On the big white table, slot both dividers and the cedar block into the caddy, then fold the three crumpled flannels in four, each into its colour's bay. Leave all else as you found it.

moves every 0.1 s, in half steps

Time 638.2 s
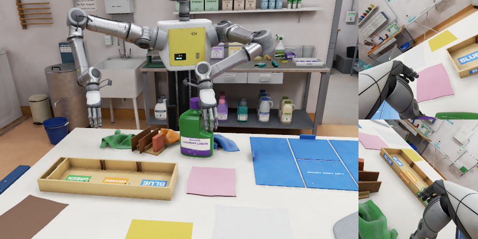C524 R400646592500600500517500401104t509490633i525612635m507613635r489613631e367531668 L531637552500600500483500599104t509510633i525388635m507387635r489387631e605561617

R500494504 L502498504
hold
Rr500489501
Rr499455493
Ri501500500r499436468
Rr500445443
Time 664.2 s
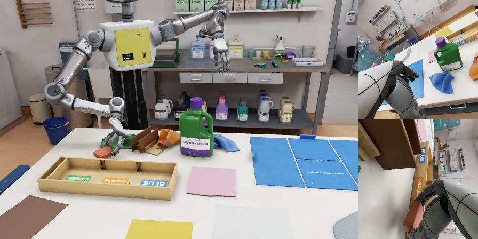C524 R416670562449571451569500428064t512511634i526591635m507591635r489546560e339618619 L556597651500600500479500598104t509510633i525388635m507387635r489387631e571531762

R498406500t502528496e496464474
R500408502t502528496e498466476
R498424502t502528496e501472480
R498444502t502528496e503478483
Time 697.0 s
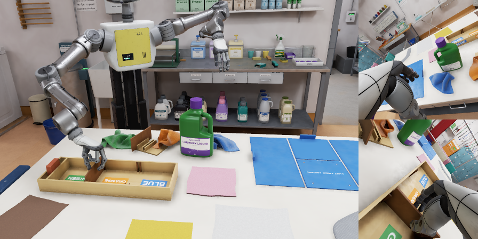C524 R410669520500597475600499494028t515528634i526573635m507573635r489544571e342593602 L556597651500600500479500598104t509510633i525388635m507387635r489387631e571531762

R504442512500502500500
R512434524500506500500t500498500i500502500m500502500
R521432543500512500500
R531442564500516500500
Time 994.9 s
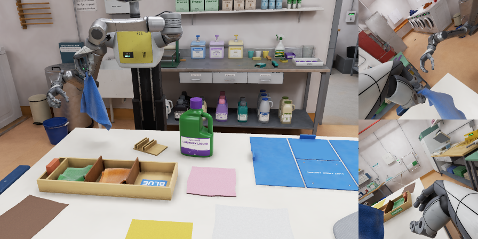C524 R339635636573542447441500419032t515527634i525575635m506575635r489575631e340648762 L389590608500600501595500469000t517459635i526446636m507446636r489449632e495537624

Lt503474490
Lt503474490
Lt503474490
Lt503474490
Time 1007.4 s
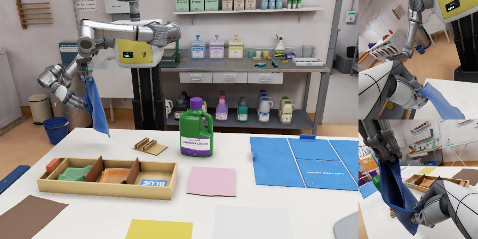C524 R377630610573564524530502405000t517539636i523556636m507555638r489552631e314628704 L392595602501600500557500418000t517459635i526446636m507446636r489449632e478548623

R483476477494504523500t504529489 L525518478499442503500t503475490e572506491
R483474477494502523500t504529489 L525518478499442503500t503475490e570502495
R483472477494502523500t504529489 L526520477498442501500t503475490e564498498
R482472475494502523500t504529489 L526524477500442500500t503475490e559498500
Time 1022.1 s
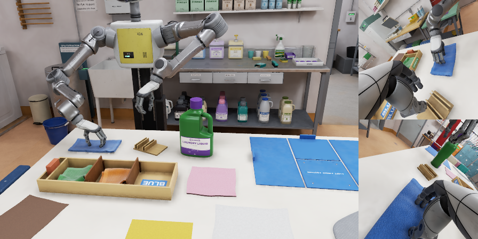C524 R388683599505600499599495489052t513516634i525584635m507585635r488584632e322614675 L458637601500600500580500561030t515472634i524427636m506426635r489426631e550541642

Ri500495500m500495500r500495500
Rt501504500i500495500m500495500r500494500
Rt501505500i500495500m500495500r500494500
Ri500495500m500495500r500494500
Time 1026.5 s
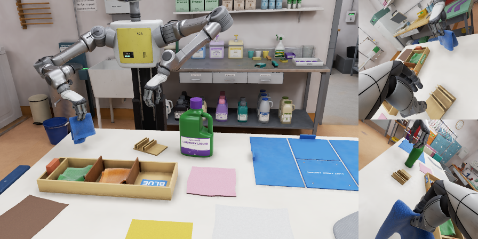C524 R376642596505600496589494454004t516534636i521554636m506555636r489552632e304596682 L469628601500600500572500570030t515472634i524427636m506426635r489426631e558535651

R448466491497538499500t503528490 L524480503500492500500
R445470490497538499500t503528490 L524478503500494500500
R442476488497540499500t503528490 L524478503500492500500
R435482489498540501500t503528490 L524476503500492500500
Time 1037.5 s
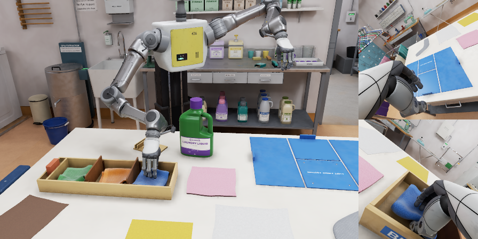C524 R473678519498599487486487402035t514526634i525577635m507576635r488576631e415625614 L639597641500600500477500597030t515472634i524427636m506426635r489426631e649524751

Ri500499500
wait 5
R500494502
R499484504
R499470504
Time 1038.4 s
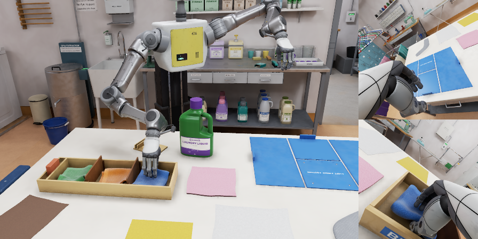C524 R473677519498599487486487402034t514525634i525576635m506576635r488576631e414625614 L639597641500600500477500597030t515472634i524427636m506426635r489426631e649524751

R499458508
R500448514502500500500
R501442522506500499500
R502434527510500499500e484470482
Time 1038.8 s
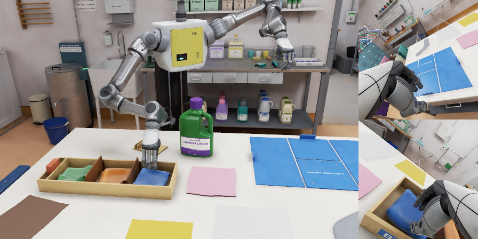C524 R473667521499599488486488402034t514525634i525576635m506576635r488576631e412622613 L639597641500600500477500597030t515472634i524427636m506426635r489426631e649524751

R503428523514500498500e488462474
R502424516516500498500
R501436508514500498500
R499454504510500499500
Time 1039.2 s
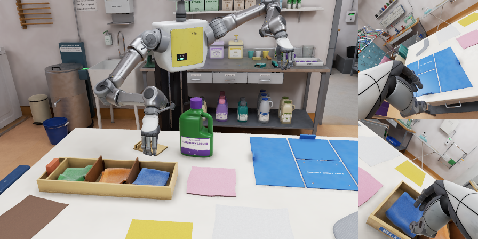C524 R474655525500600496486496401034t514525634i525576635m506576635r488576631e409614609 L639597641500600500477500597030t515472634i524427636m506426635r489426631e649524751

R500474500
hold
hold
R497496504 Lm500501500
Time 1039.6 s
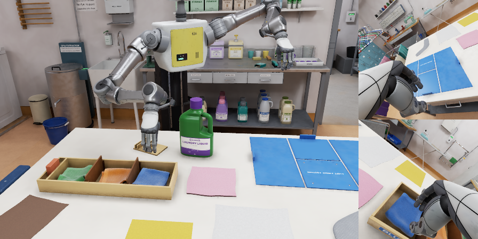C524 R474650525500600500486500401034t514525634i525576635m506576635r488576631e409613607 L639597641500600500477500597030t515472634i524427636m506426635r489426631e649524751

R499486510t499497500i500504500m500504500r500504500 Lt500503500i500497500m500497500r500496500
R499470518500502500500t499493500i500507500m500507500r500507500 Lt499507500i500493500m500494500r500493500
R496452532500506500500t498490500i500510500m500510500r500510500 Lt498510500i500490500m500490500r500490500
R484440542500508500500t498489499i500511500m500511500r500511500 Lt498511500i500489500m500489500r500489500
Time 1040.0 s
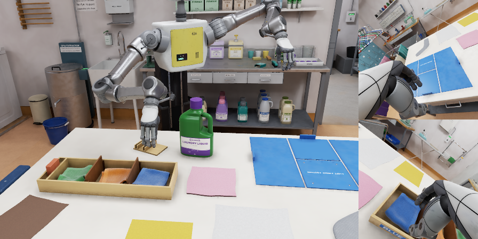C524 R474643529500600499483499401050t513518634i525584635m507584635r488585632e408612607 L639597641499600500477500597045t514480634i524419636m506418635r489418631e649524751

R459444549500510500500t498489499i500511500m500511500r500511500 Lt498511499i500489499m500489500r500489500
R435454547502510500500t498489500i500511500m500511500r500511500e446472527 Lt498511499i500489499m500489500r500489500
R415468547502512500500t498489500i500511500m500511500r500511500e432468541 Lt498511500i500489500m500489500r500489500
R401476545502512500500t498489500i500511500m500511500r500511500 Lt498511500i500489500m500489500r500489500
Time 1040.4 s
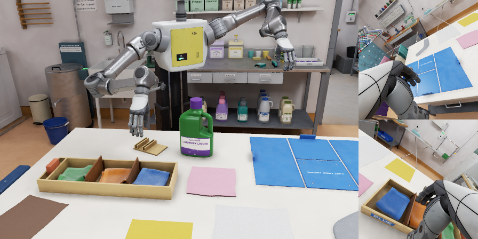C524 R460635539500600499476500403078t511504634i525598636m507598635r488599632e397607613 L639597641499600500477500597073t511494634i524405635m506404635r489404631e649524751

R395482542502512500500t498489500i500511500m500511500r500511500 Lt498511500i500489500m500489500r500489500
R395482542502512500500t498489500i500511500m500511500r500511500 Lt498511500i500489500m500489500r500490500
R397480542500512500500t499491499i500505500m500509500r500509500 Lt498511499i500490500m500489500r500491500
R399480544500512502500i500504499m500506500 Lt499508499i500496501m500492500r500492500
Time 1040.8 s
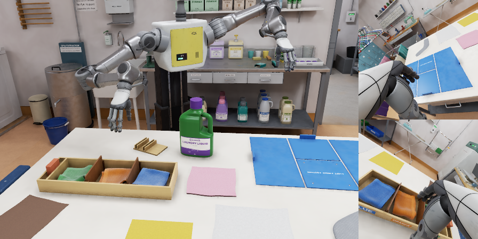C524 R438631547501600499468500405103t509491633i525610636m507611635r488612632e382600627 L639597641499600500477500597101t509507634i525390635m507391636r489391631e649524751

R397480544500512502500 Li500496499m500495500r500494500
R397480542502512500500
R397482542502512500500
R399482542500512502500i500501500
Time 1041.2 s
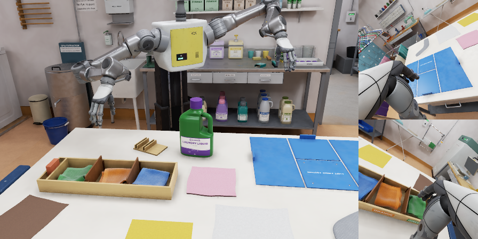C524 R417627556501600500460500408104t509490633i525612635m507613635r488613632e372596644 L639597641499600500477500597104t509510633i524392636m507387636r488387631e649524751

R397482544500512502500
R399480542502512502500
R403482541502512502500
R410484538500512502500
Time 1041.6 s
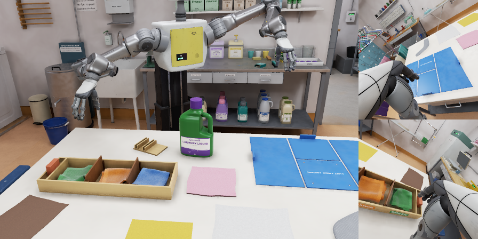C524 R397624564500600500453500412104t509490633i525613635m507613635r488613632e367596660 L639597641499600500477500597104t509510633i524392636m507387636r488387631e649524751

R431488531500510500500
R455492520
R477496509
R491498505500502502500
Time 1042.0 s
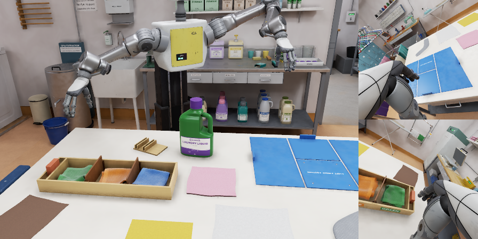C524 R389622567501600500450500413104t509490633i525613635m507613635r488613632e366597668 L639597641500600500477500597104t509510633i524392636m507387636r488387631e649524750

hold
hold
hold
hold
R502498502
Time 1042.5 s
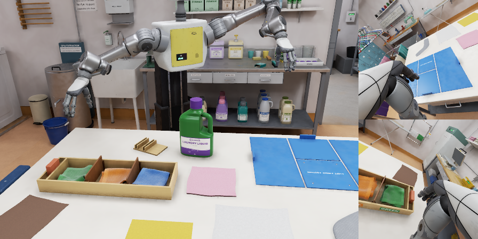C524 R389622567500600500449500414104t509490633i525613635m507613635r488613632e366597668 L639597641500600500477500597104t509510633i524392636m507387636r488387631e649524751

L501498504
hold
hold
hold
R508504489498498500500
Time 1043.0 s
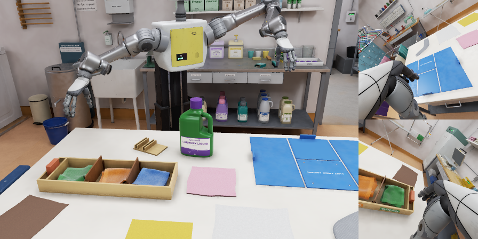C524 R389622567500600500449500414104t509490633i525613635m507613635r488613632e366597667 L639597641500600500477500597104t509510633i524392636m507387636r488387631e649524751

R518510474496494501500e501498478
R533516450489488505500e505500462
R544524431485486506500
R552528418483484506500
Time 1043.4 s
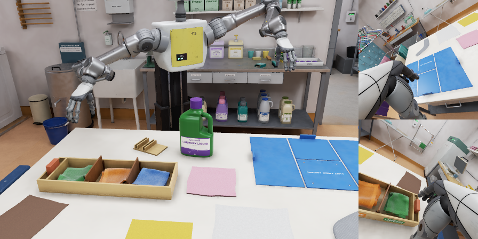C524 R396627555497600492457492410104t509490633i525613635m507613635r488613632e367598660 L639597641500600500477500597104t509510633i524392636m507387636r488387631e649524751

R557530413481482505500
R557530411481480505500
R557530413481480505500
R557530411479480505500
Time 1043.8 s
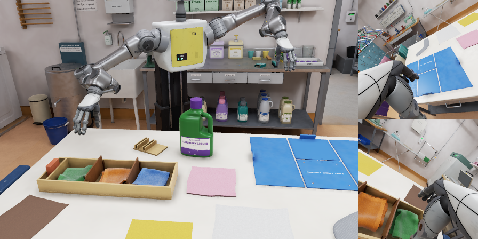C524 R407633536495598480470480407104t509490633i525613635m507613635r488613632e373603648 L639597641500600500477500597104t509510633i524392636m507387636r488387631e649524751

R557532411479480505500e545538442
R557532411481480505500e548538444
R554534415481482503500e552542447
R545542428483486504500e552546459
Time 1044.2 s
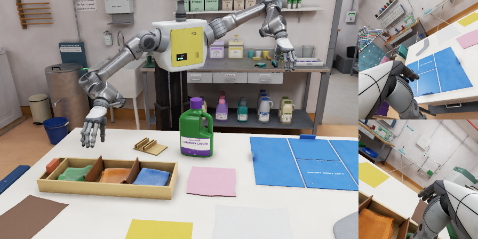C524 R419641517494595468483467407104t509490633i525613635m507613635r488613632e383611636 L639597641500600500477500597104t509510633i524392636m507387636r488387631e649524751

R534554444488488502500
R519564466492492501500
R506574483
R501576492496500499500
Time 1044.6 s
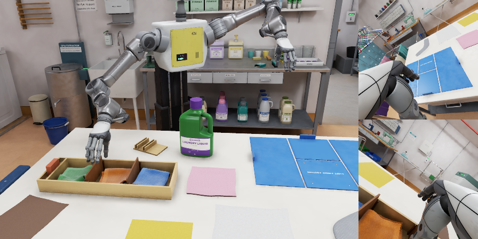C524 R422653510495593464487464408104t509490633i525613635m507613635r488613632e391619632 L639597641500600500477500597104t509510633i524392636m507387636r488387631e649524751

R501570494
R500560498
R500548500
R500538502e516514500
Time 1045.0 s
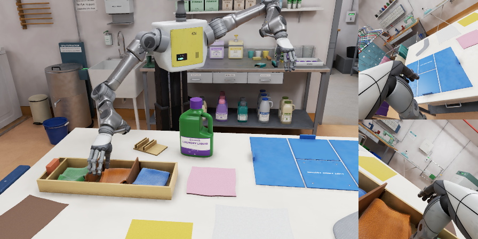C524 R422667508495593463487463408104t509490633i525613635m507613635r488613632e397627634 L639597641500600500477500597104t509510633i524392636m507387636r488387631e649524751

R500532502
R498524502
R500514502
R499504504
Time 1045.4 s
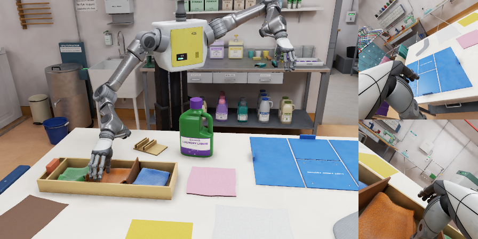C524 R422671509495593463487462408104t509490633i525613635m507613635r488613632e400629634 L639597641500600500477500597104t509510633i524392636m507387636r488387631e649524751

R499500508
R496498512
R496498514
R498498516
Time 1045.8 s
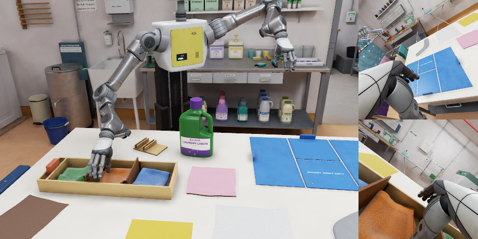C524 R421671510495593463487462408104t509490633i525613635m507613635r488613632e399629636 L639597641500600500477500597104t509510633i524392636m507387636r488387631e649524751

R497498518
R496498518
R496498516
R496500512
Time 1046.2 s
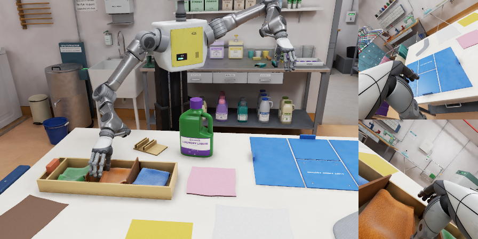C524 R421672513495593463487462408104t509490633i525613635m507613635r488613632e397629638 L639597641500600500477500597104t509510633i524392636m507387636r488387631e649524751

R499498508
hold
hold
R500498502
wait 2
R500492502
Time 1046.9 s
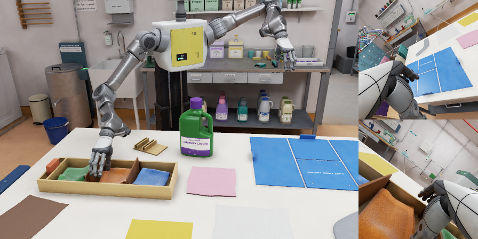C524 R421672514495593463487462408104t509490633i525613635m507613635r488613632e397629639 L639597641500600500477500597104t509510633i524392636m507387636r488387631e649524751

R500484502
R499470504
R499458504
R499440504
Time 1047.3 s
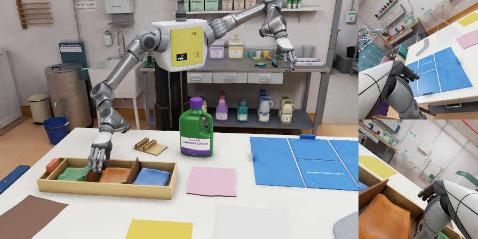C524 R421665514495593463487462408104t509490633i525613635m507613635r488613632e395627639 L639597641500600500477500597104t509510633i524392636m507387636r488387631e649524751

R499428506
R499418510e463454489
R498414514502500500500
R492416525504502499500
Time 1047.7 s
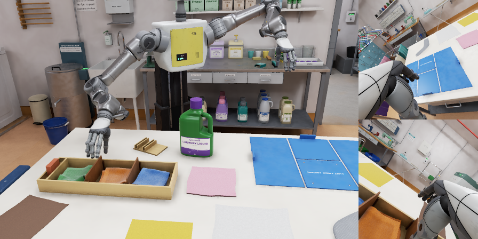C524 R420648516495593463487463408104t509490633i525613635m507613635r488613632e388619637 L639597641500600500477500597104t509510633i524392636m507387636r488387631e649524751

R482428540506506497500
R468442558511512495500
R453452574515516496500
R446460583519518495500e452450542
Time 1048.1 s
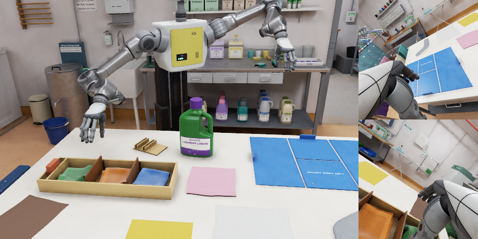C524 R413637529495596471478471407104t509490633i525613635m507613635r488613632e379610643 L639597641499600500477500597104t509510633i524392636m507387636r488387631e649524751

R443464587519520495500e455450546
R443464589519520495500
R443464589521520495500
R443466589521520493500
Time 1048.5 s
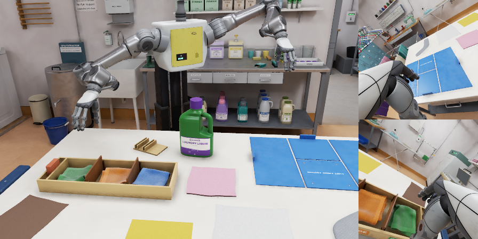C524 R402630547496599484464484408104t509490633i525613635m507613635r488613632e370601654 L639597641500600500477500597104t509510633i524392636m507387636r488387631e649524751

R443466587521520493500
R444466583519518495500
R449470578517518496500e481472546
R459478559513514496500
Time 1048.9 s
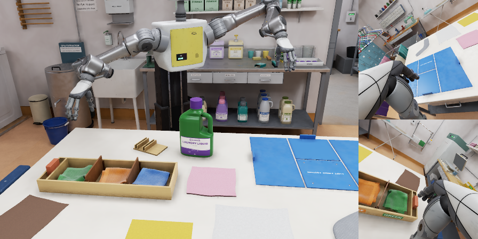C524 R391624563499600496452496412104t509490633i525613635m507613635r488613632e366596665 L639597641500600500477500597104t509510633i524392636m507387636r488387631e649524751

R472484540510510497500
R485492520
hold
hold
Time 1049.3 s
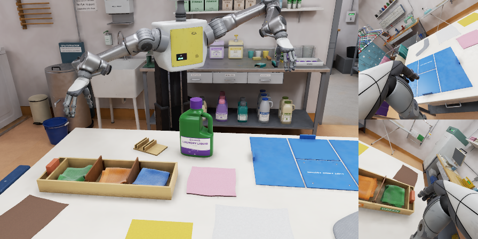C524 R389623567500600500450500414104t509490633i525613635m507613635r488613632e365594668 L639597641500600500477500597104t509510633i524392636m507387636r488387631e649524751

R500498502
hold
hold
hold
hold
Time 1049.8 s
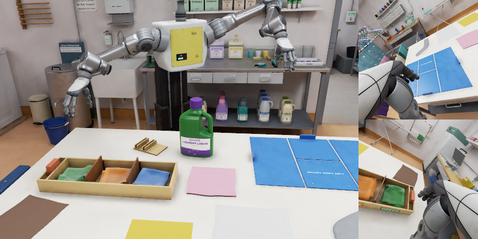C524 R389623567500600500450500414104t509490633i525613635m507613635r488613632e365594668 L639597641500600500477500597104t509510633i524392636m507387636r488387631e649524751

hold
hold
hold
hold
